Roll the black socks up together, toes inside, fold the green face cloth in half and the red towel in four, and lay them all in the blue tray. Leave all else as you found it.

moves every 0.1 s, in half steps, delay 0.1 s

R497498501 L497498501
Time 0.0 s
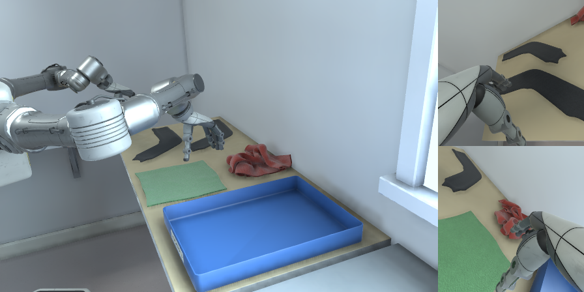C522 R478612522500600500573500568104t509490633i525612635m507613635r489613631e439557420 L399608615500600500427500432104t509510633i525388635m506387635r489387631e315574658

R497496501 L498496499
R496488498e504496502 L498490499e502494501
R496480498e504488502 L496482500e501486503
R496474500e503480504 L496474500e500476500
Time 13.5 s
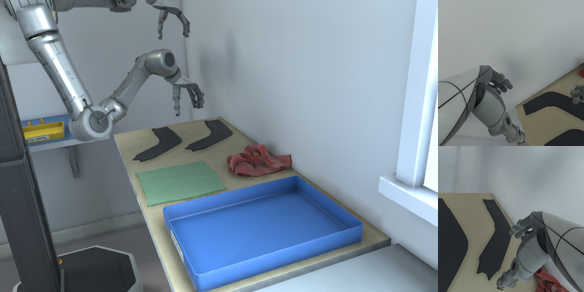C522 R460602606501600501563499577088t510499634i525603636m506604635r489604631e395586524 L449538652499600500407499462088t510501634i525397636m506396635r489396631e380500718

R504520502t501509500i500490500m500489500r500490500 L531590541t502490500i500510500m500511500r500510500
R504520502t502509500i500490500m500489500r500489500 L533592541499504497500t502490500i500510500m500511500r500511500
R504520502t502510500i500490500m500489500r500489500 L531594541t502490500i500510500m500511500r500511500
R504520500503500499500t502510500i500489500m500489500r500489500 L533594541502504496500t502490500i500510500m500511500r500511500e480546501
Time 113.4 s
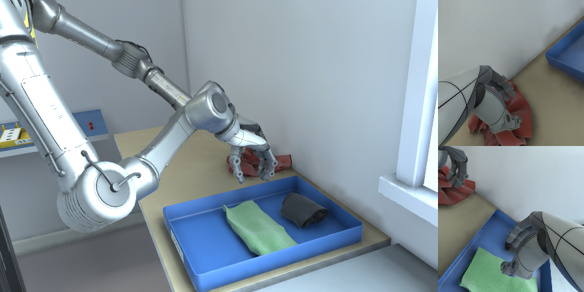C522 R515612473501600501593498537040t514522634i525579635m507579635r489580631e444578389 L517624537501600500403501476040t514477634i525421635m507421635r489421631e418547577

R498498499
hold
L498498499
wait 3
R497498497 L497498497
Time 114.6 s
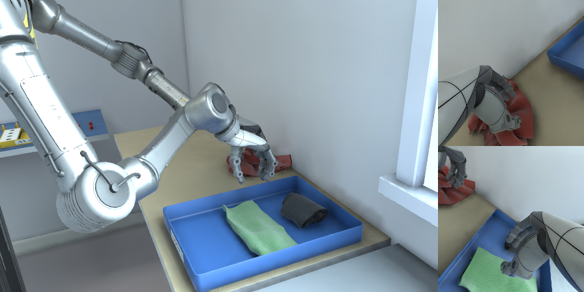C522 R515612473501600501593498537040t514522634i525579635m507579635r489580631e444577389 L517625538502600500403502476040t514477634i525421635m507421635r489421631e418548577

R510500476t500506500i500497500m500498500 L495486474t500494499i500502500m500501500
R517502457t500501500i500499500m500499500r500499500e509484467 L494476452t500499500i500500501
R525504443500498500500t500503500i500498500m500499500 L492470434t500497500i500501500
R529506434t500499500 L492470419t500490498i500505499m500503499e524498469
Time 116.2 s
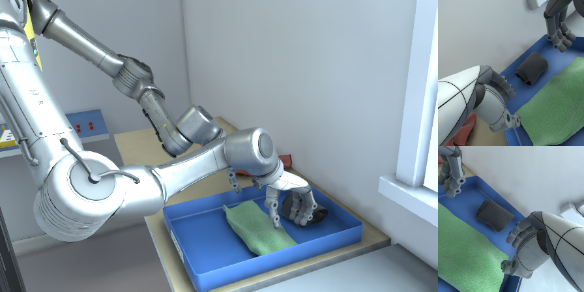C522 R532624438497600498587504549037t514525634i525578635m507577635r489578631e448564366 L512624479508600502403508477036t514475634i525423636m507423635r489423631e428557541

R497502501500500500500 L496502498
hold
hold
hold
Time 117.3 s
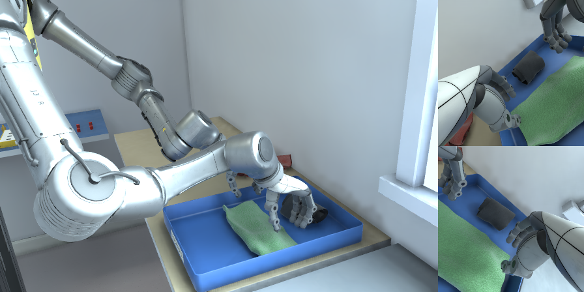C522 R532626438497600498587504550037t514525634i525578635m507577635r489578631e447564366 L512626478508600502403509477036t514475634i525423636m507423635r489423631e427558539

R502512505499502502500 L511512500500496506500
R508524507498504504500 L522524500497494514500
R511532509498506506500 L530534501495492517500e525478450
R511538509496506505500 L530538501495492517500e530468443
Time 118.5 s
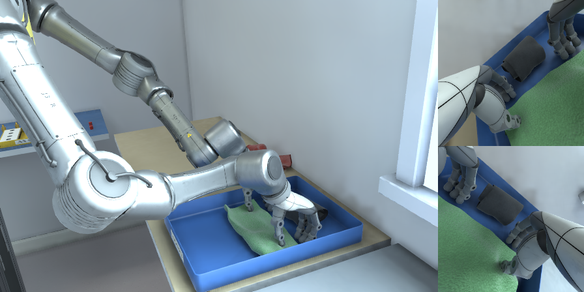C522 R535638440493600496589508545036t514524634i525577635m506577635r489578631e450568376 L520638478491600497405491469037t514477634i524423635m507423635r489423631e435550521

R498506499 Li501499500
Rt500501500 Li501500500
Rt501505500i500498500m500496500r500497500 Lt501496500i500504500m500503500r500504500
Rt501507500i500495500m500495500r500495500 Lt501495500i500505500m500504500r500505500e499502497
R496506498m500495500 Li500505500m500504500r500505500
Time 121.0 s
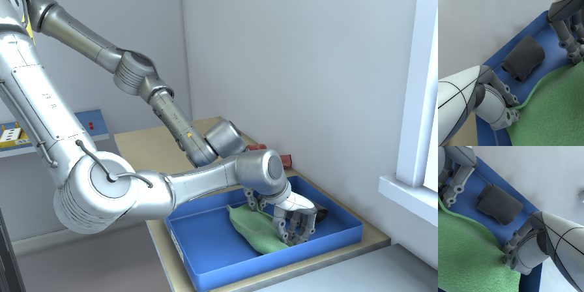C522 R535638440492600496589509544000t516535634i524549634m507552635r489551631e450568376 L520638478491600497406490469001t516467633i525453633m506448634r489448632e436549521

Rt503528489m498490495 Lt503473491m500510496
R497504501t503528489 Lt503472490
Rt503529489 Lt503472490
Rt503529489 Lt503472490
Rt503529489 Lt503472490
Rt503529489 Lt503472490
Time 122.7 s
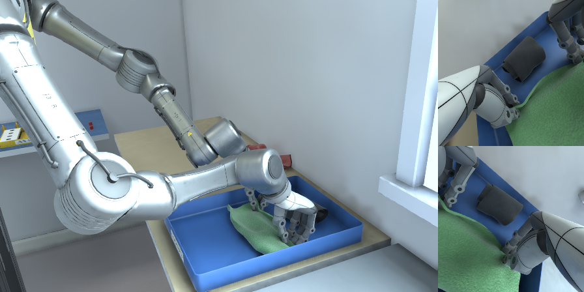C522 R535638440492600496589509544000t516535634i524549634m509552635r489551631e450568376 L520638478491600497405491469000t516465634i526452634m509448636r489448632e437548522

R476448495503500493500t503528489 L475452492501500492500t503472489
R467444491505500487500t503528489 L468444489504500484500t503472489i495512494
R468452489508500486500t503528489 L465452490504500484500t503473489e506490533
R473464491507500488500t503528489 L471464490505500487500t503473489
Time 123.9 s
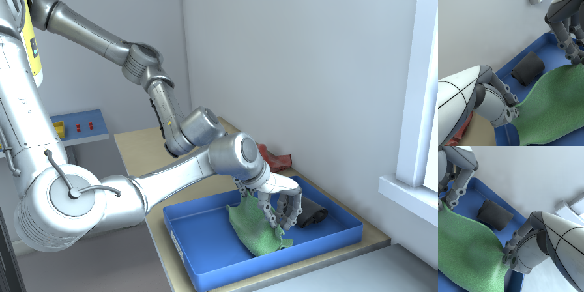C522 R528624438503600501589497545000t516535634i524549634m508553636r489551631e440568365 L513624475503600501405503468000t516463634i525451634m509447636r489448632e438545535

Rt503528489 Lt503473489
Rt503528489 Lt503473489
Rt503528489 Lt503473489
Rt503528489 Lt503473489
Rt503528489 Lt503473489
Rt503528489 Lt503473489
Rt503528489 Lt503473489
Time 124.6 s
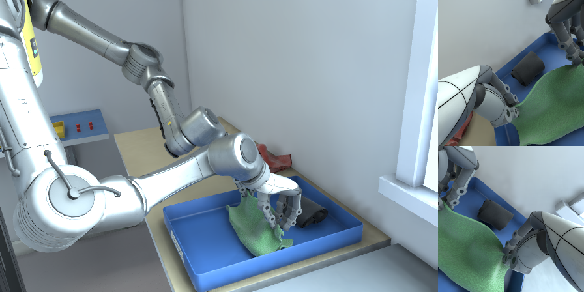C522 R528624437503600501589497545000t516535634i524549634m508553636r489551631e440568365 L514624475503600501405503468000t516463634i525451634m509447636r489448632e438545535

Rt503528489 Lt503473489
Rt503528489 Lt503473489
Rt503528489 Lt503473489
Rt503528489 Lt503473489
Rt503528489 Lt503473489
Rt503528489 Lt503473489
Rt503528489 Lt503473489
Rt503528489 Lt503473489
Rt503528489 Lt503473489
Rt503528489 Lt503473489
Rt503528489 Lt503473489
Rt503528489 Lt503473489
Rt503528489 Lt503473489
Rt503528489 Lt503473489
Rt503528489 Lt503473489
Rt503528489 Lt503473489
R497494501t503528489 L497494501t503473489
R496486498501498498500t503528489 L495486502t503473489
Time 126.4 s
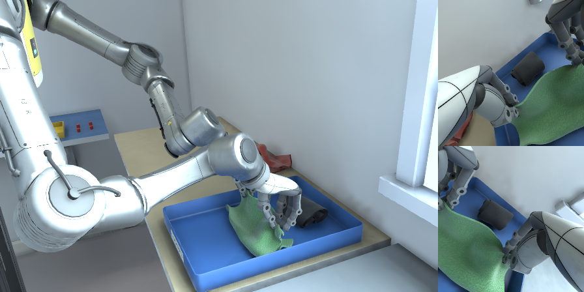C522 R528624437503600501589497545000t516535634i524549634m508553636r489551631e440568365 L513624475503600501405503468000t516463634i525451634m509447636r489448632e438545535

R493474497t503528489 L491474501501502498500t503473489
R489458495501500498500t503528489 L487460499502504496500t503473489
R487446495502500496500t503528489 L485446500502506496500t503473489
R489438495502498496500t503528489 L487438501501506498500t503473489e513470527
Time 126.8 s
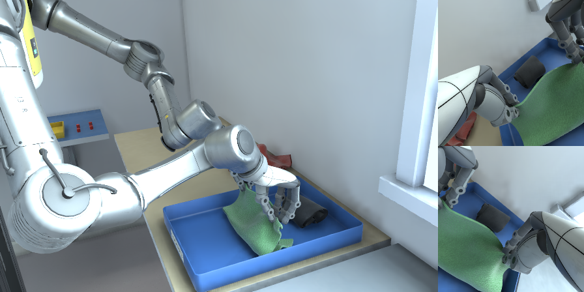C522 R527618436504600502589495545000t516535634i524549634m508553636r489551631e439566362 L512618475505600502405505470000t516463634i525451634m509447636r489448632e439544538

R491434496501498498500t503528490 L491434501501504498500t503473489e514466525
R499434497503498499500t503528490 L497434503502502496500t503473489e514466519
R504434502503498497500t503528489 L503434503502502496500t503473489e515466515
R509432504502500496500t503528489 L508434506t503473489e514466512
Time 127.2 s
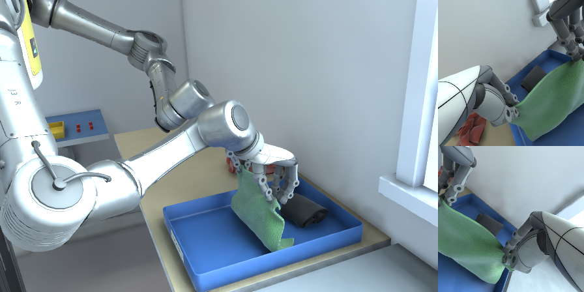C522 R526604436507600504588492546000t516536634i524550634m508553636r489551631e441561357 L511604475508600502404508473000t516463634i525451634m509447636r489448632e441537544

R512432507t503528489 L512434507501500498500t503473489e513466510
R516432509501500498500t503528489 L516434509t503473489e514464508
R518436509t503528489 L518436509501500498500t503473489e515464506
R524438510501500498500t503528489 L523438512t503473489e513464505
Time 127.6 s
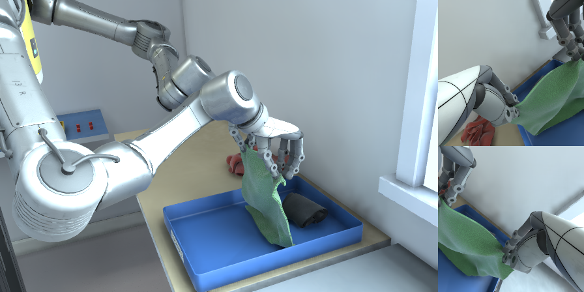C522 R530590437509600505588490546000t516536634i524550634m508553636r489551631e446556356 L515590476509600503404510473000t516463634i525451634m509447636r489448632e444530547

R527442513t503528489 L527442513t503473489e512464503
R527448513t503528489 L527448513t503473489e511468500
R525454512t503528489 L523456512t503473489e508474501
R518466509t503528489 L516468509t503473489e507480499
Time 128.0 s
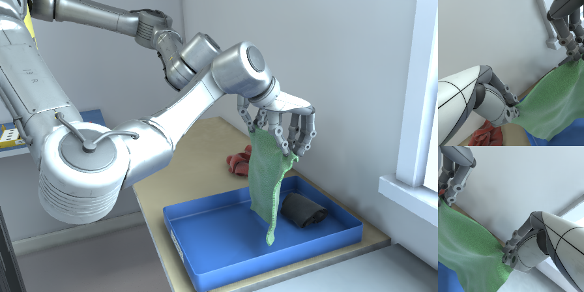C522 R536579440509599505588490546000t516536634i524550634m508553636r489551631e454551357 L521579479509600503404510473000t516463634i525451634m509447636r489448632e447522548

R508478506t503528489 L508478506t503473489
Rt503528489 L501488503501500498500t503473489
Rt503528489 L497496501t503473489
Rt503528489 Lt503473489
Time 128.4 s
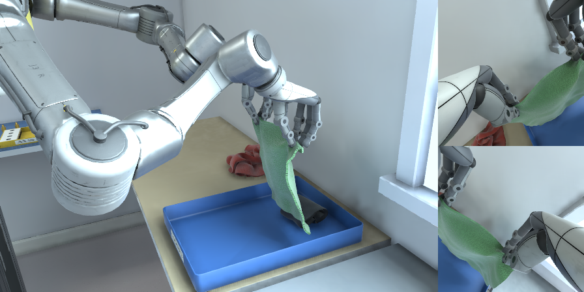C522 R538575440509599505588490546000t516536634i524550634m508553636r489551631e458549359 L523575480510599503404510473000t516463634i525451634m509447636r489448632e448519549

Rt503528489 Lt503473489
Rt503528489 Lt503473489
Rt503528489 Lt503473489
R499498502t503528489 Lt503473489
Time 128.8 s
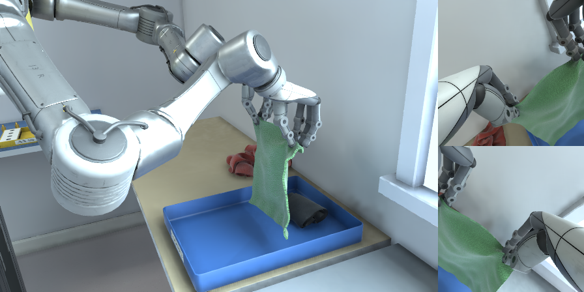C522 R538575440509599505588490546000t516536634i524550634m508553636r489551631e458549359 L523575480510599503404510473000t516463634i525451634m509447636r489448632e448519549

Rt503528489 Lt503473489
Rt503528489 Lt503473489
Rt503528489 Lt503473489
Rt503528489 Lt503473489
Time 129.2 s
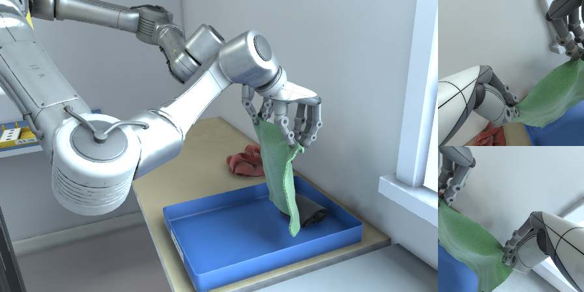C522 R539575440509599505588490546000t516536634i524550634m508553636r489551631e458549359 L523575480510599503404510473000t516463634i525451634m509447636r489448632e448519549

Rt503528489 Lt503473489
Rt503528489 Lt503473489
Rt503528489 Lt503473489
Rt503528489 Lt503473489
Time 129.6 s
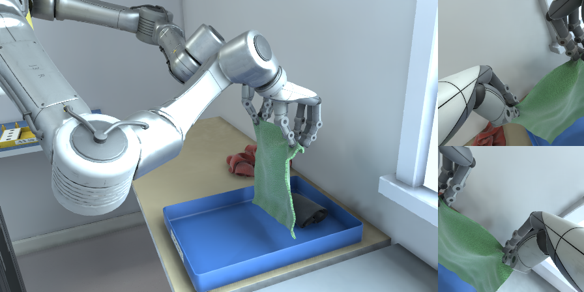C522 R539575440509599505588490546000t516536634i524550634m508553636r489551631e458549359 L523575480510599503404510473000t516463634i525451634m509447636r489448632e448519549

Rt503528489 Lt503473489
Rt503528489 Lt503473489
Rt503528489 Lt503473489
Rt503528489 Lt503473489
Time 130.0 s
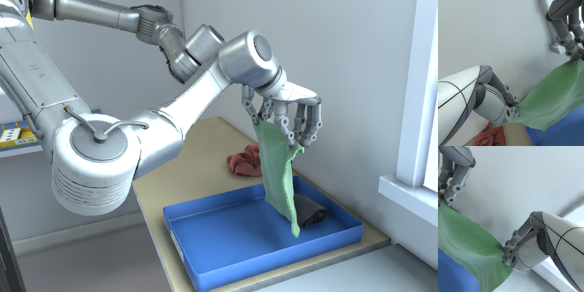C522 R539575440509599505588490546000t516536634i524550634m508553636r489551631e458549359 L523575480510599503404510473000t516463634i525451634m509447636r489448632e448519549

Rt503528489 Lt503473489
Rt503528489 Lt503473489
Rt503528489 Lt503473489
Rt503528489 Lt503473489
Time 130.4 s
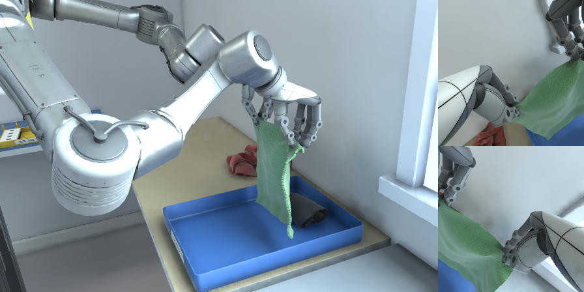C522 R539575440509599505588490546000t516536634i524550634m508553636r489551631e458549359 L523575480510599503404510473000t516463634i525451634m509447636r489448632e448519549

Rt503528489 Lt503473489
Rt503528489 Lt503473489
Rt503528489 Lt503473489
Rt503528489 Lt503473489
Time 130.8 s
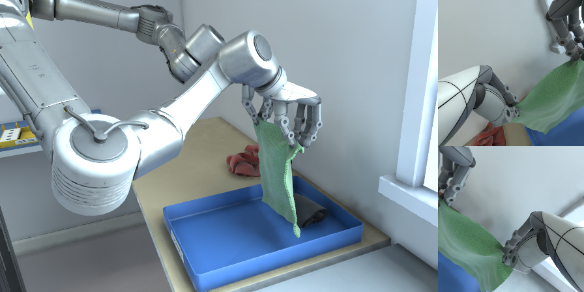C522 R539575440509599505588490546000t516536634i524550634m508553636r489551631e458549359 L523575480510599503404510473000t516463634i525451634m509447636r489448632e448519549

Rt503528489 Lt503473489
Rt503528489 Lt503473489
Rt503528489 Lt503473489
Rt503528489 Lt503473489
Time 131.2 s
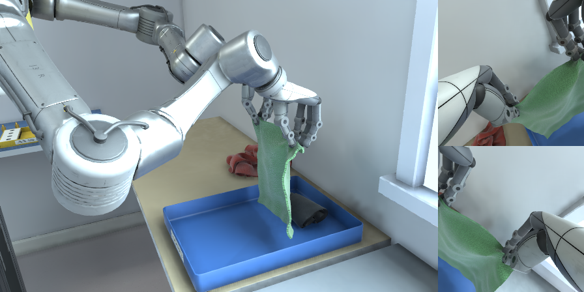C522 R539575440509599505588490546000t516536634i524550634m508553636r489551631e458549359 L523575480510599503404510473000t516463634i525451634m509447636r489448632e448519549

Rt503528489 Lt503473489
Rt503528489 Lt503473489
Rt503528489 Lt503473489
R490498498t503528489 L490498498t503473489
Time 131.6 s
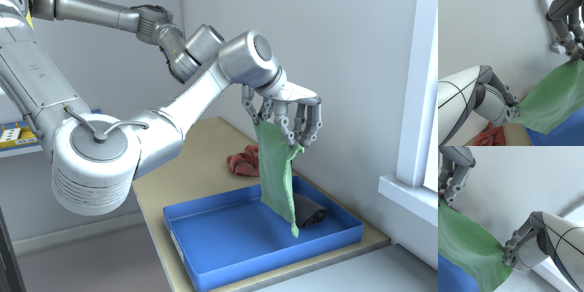C522 R539575440509599505588490546000t516536634i524550634m508553636r489551631e458549359 L523575480510599503404510473000t516463634i525451634m509447636r489448632e448519549

R483498495t503528489 L483498495t503473489
R470500490499500502500t503528489 L468496489499500502500t503473489
R457502484t503528489 L457494484t503473489
R447506481499500502500t503528489 L447494481499500502500t503473489
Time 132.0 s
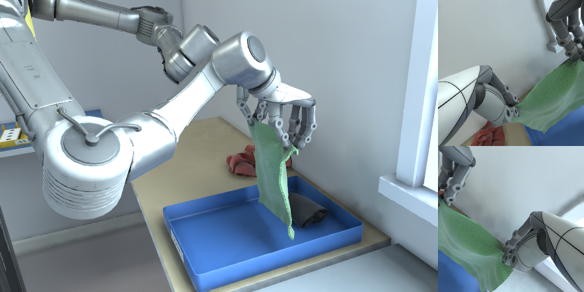C522 R534576439508600505588490546000t516536634i524550634m508553636r489551631e456549357 L519575478509600503404510473000t516463634i525451634m509447636r489448632e447520549

R444508479498500504500t503528489 L444494479498500504500t503473489e502500496
R444508479t503528489 L446498480t503473489
R448510479497500503500t503528489 L449502481500500504500t503473489
R455514484496500505500t503528489 L456508482500500506500t503473489
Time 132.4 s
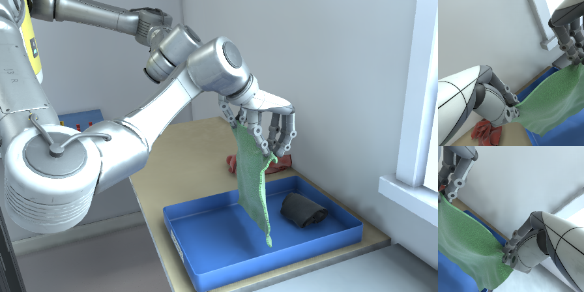C522 R523578434507600504588492546000t516536634i524550634m508553636r489551631e448549350 L507575473508600502404508473000t516463634i525451634m509447636r489448632e447521549

R464518487497500507500t503528489 L462514487499500508500t503473489
R475524492497500507500t503528489 L473522491497500507500t503473489
R486530497495500507500t503528489 L486528497497500507500t503473489
R502534505495500507500t503528489 L503534503499500508500t503473489
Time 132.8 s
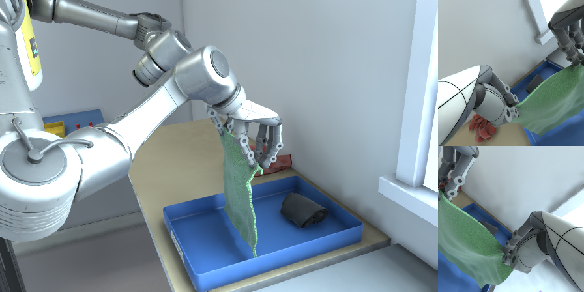C522 R516583431502600501589497546000t516536634i524550634m508553636r489551631e443549347 L501579470503600501404503473000t516463634i525451634m509447636r489448632e446525548

R518536509497500507500t503528489 L517538511500500506500t503473489e498508495
R531538513498500506500t503528489 L531540515498500506500t503473489e500504496
R538538518498500504500t503528489 L538538518498500506500t503473489
R538538518498500504500t503528489 L538536518t503473489
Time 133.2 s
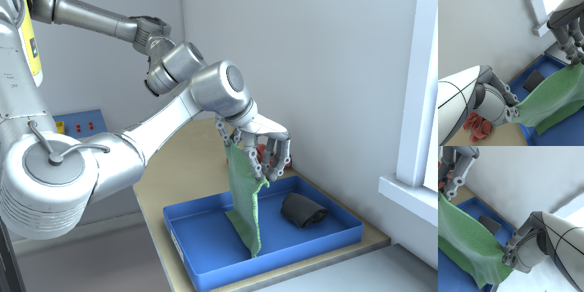C522 R521591433498600499589503546000t516536634i524550634m508553636r489551631e445552351 L506588472497600500404497473000t516463634i525451634m509447636r489448632e445527547

R538538518t503528489 L538536518497500501500t503473489
R538538518498500499500t503528489 L539538516t503473489
R538538518t503528489 L540540519t503473489
R539538516t503528489 L540540519t503473489
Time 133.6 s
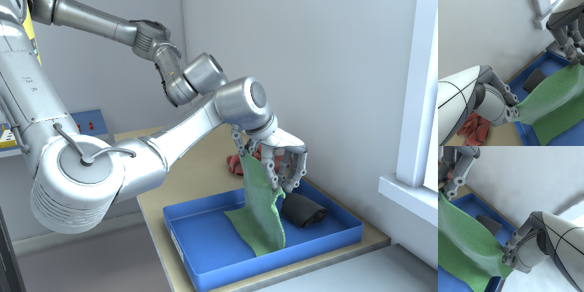C522 R530600437496600498589505546000t516536634i524550634m508553636r489551631e451555358 L515596475495600499404495473000t516463634i525451634m509447636r489448632e445530545

R539538516502500496500t503528489 L538540518502500496500t503473489
R535536514502500494500t503528489 L534536516500500494500t503473489e498512478
R531532515503500493500t503528489 L531532515501500492500t503473489e498510480
R521524511t503528489 L521522511501500492500t503473489
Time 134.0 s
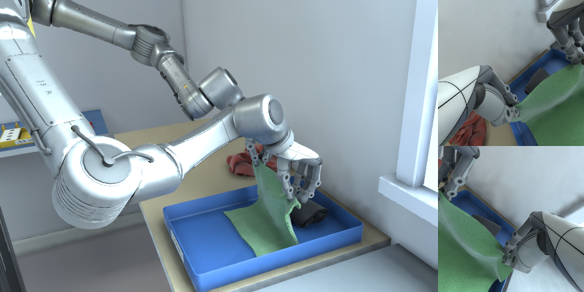C522 R539609440497600499589503546000t516536634i524550634m508553636r489551631e454559366 L523605479497600500404497473000t516463634i525451634m509447636r489448632e444533541

R512514507502500496500t503528489 L512514507t503473489
R505504504t503528489 L505506504t503473489
R499500502t503528489 L499500502t503473489
R497498501501500498500t503528489 Lt503473489
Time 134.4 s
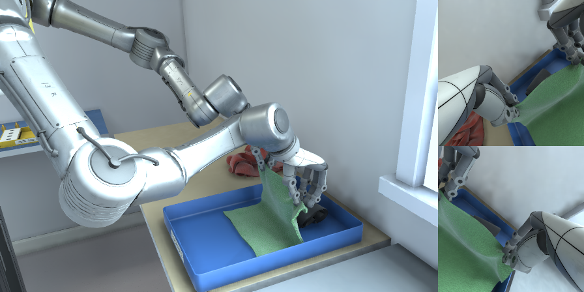C522 R542612441499600500589501547000t516536634i524550634m508553636r489551631e455560369 L527609480499600500404499473000t516463634i525451634m509447636r489448632e444534538

Rt503528489 Lt503473489
Rt503528489 Lt503473489
Rt503528489 Lt503473489
Rt503528489 Lt503473489
Rt503528489 Lt503473489
Rt503528489 Lt503473489
Rt503528489 Lt503473489
Rt503528489 Lt503473489
Rt503528489 Lt503473489
Rt503528489 Lt503473489
Rt503528489 Lt503473489
Rt503528489 Lt503473489
Rt503528489 Lt503473489
Rt503528489 Lt503473489
Rt503528489 Lt503473489
Rt503528489 Lt503473489
Rt503528489 Lt503473489
Rt503528489 Lt503473489
Rt503528489 Lt503473489
Rt503528489 Lt503473489
Rt503528489 Lt503473489
Rt503528489 Lt503473489
Rt503528489 Lt503473489
Rt503528489 Lt503473489
Rt503528489 Lt503473489
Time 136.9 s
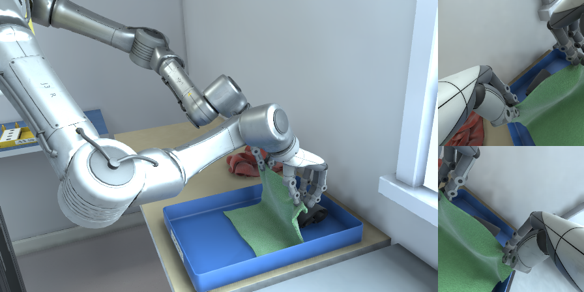C522 R542612441500600500589500547000t516536634i524550634m508553636r489551631e455561369 L526608480500600500404500473000t516463634i525451634m509447636r489448632e444534538

Rt503528489 Lt503473489
Rt503528489 Lt503473489
Rt503528489 Lt503473489
R494498500t503528489 L496498500501500498500t503473489
R488500497502500496500t503528489 L488500497500500494500t503473489
R480504492504500491500t503528489 L477506493501500492500t503473489
R467510486507500488500t503528489 L466512488503500486500t503473489
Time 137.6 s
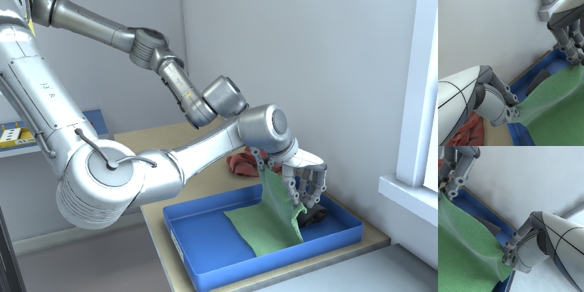C522 R541612441501600501589499547000t516536634i524550634m508553636r489551631e453561368 L526609480502600500404502473000t516463634i525451634m509447636r489448632e443535539

R457516483509500484500t503528489 L455518484505500483500t503473489
R452522480510500480500t503528489 L448526479506500481500t503473489e482534497
R453528478510500480500t503528489 L448532479506500481500t503473489e480536490
R456534480508500481500t503528489 L452538480506500481500t503473489e478538485
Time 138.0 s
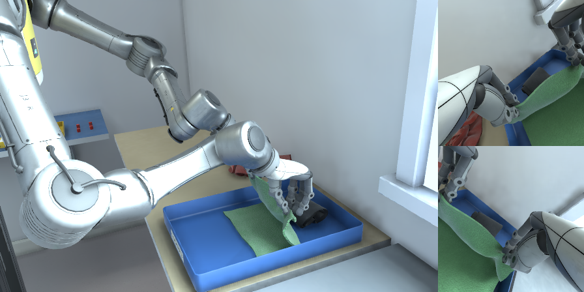C522 R534616438512599507588486546000t516536634i524550634m508553636r489551631e440567363 L518613476513599504405514473000t516463634i526451634m509447636r489448632e440541540

R462538482507500483500t503528489 L456544482505500483500t503473489
R465542486508500486500t503528489 L459546483504500484500t503473489
R469540487508500486500t503528489 L465546486502500486500t503473489
R472540489505500487500t503528489 L469546487502500486500t503473489
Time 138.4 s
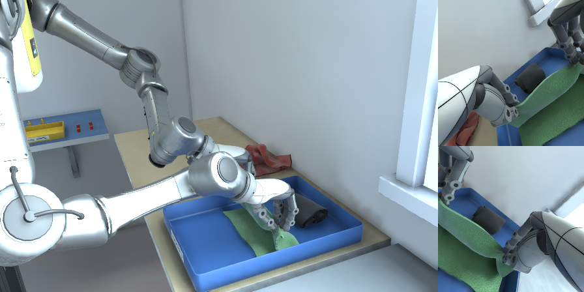C522 R526624434524596513585473545000t516536634i524550634m508553636r489551631e424573363 L509622472526596508407527474000t516463634i526451634m509447636r489448632e435550536

R478538491505500489500t503528489 L473544491503500488500t503473489e469540474
R483532493504500491500t503528489 L481538494503500493500t503473489e464542477
R489526495502502494500t503528489 L488532497502500494500t503473489e465540479
R492518499502502496500t503528489 L492522499t503473489e474530485
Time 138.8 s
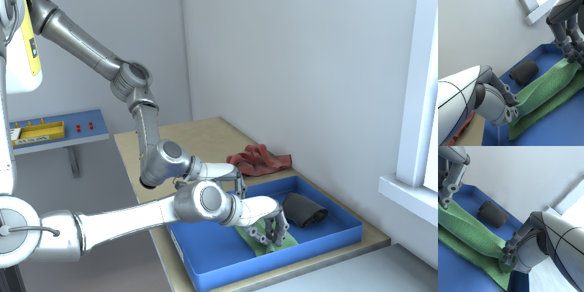C522 R522632431531593517583464544000t516536634i524550634m508553636r489551631e413578367 L505631470534594510410535475000t516463634i526451634m509447636r489448632e428559532

R496510500t503528489 L494512500499500497500t503473489e482518491
R497504501501500498500t503528489 Lt503473489
R497500501t503528489 Lt503473489
Rt503528489 Lt503473489
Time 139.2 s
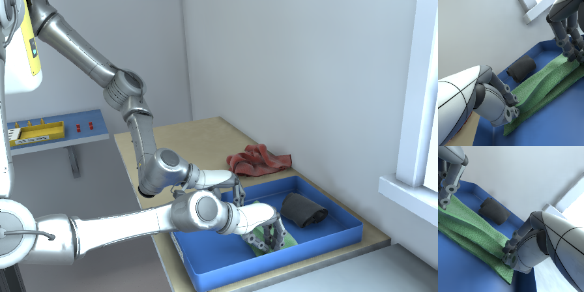C522 R522635431533593517582463543000t516536634i524550634m508553636r489551631e410580369 L504635469536593510411537475000t516463634i526451634m509447636r489448632e424563530

Rt503528489 Lt503473489
Rt503527490i496487494m498490495r500501500 Lt503475490i495512495m497509495
Rt501515495i499499499m499501498r500509501 Lt501486495i498500499m498500497r500491501
Rt499497499i501517502m499518501r500523502 Lt499503499i501481503m499484500r500477502
Rt498488500i500528502m499521500r500523500 Lt498514501i501473502m500476500r500477500
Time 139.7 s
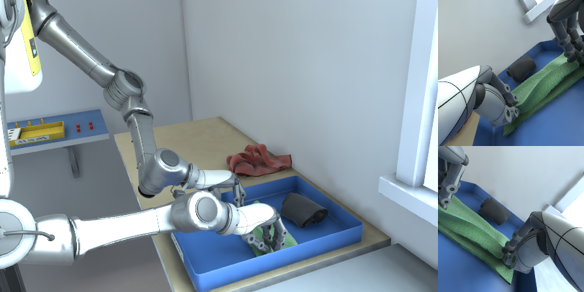C522 R522635431533593517582462543001t516536634i525550634m507555636r489557632e410580369 L504635469536593510411537475000t517462633i525448635m507446635r489443632e424563530

R497496501t497484501i500522499m499517499r500514499 Lt497518502i500477501m499479500r500486499
Rt498488501i499516499m500511499r500508499 L497498501t498512501i498486499m499488499r500492498
Rt499496500i500506499m500506499
Ri500503500m500503500 Li499498499
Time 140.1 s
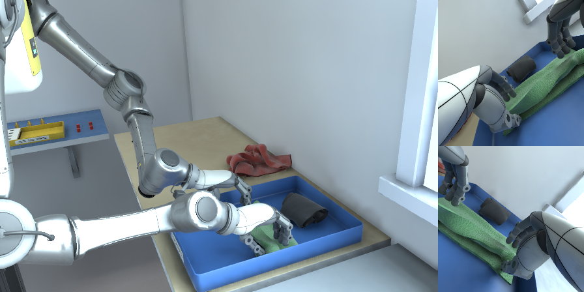C522 R522635431533593517582462543039t514522634i525578635m507577636r489577632e410580369 L504635469536593510411537475039t514477634i525422636m507422635r489423631e424563530

R497498501
hold
Lt500499500
R496496500
R494496500 L496496500
R492496499 L494496500
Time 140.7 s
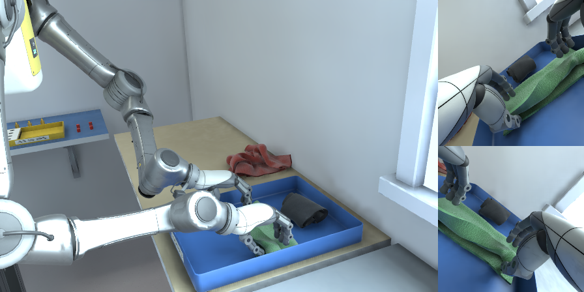C522 R521635431533593517582462543040t514522634i525579635m506579635r489579632e410580369 L504635469536593510411537475040t514477634i524421635m507421635r489421631e424563530

R492494499 L494496500
R490494498 L492494499
R488492497 L490492498
R486490497 L488490497
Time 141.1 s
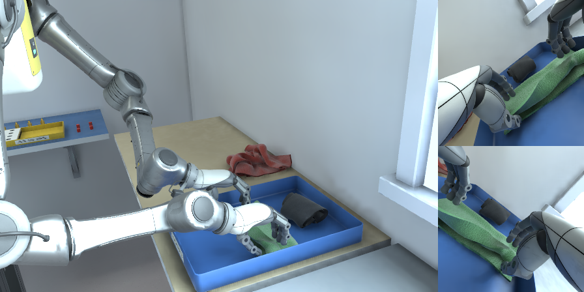C522 R520634430533593517582462543040t514522634i525579635m506579635r489579632e408580369 L503634469536593510411537475039t514477634i524421635m507421635r489421631e423563530

R486484497499498502500 L486486497
R484476496498498506500 L484476498500502504500
R484466496496498509500 L482466501498504510500
R487454501492496514500e546456445 L485454511496504516500
